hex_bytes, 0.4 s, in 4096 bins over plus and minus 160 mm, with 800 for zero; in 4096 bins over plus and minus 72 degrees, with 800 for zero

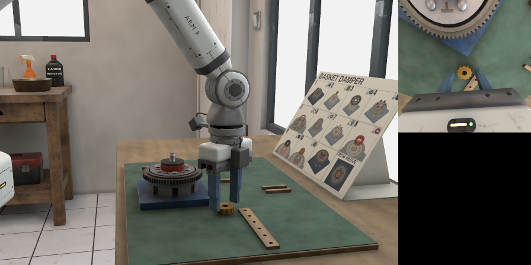R 52 296 753, 0 100 0, 68 0 73, 52. Base. Camera 1155, 0 21 98, 100 0 0

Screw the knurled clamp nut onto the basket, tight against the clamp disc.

7F980386D80080080087F800800800
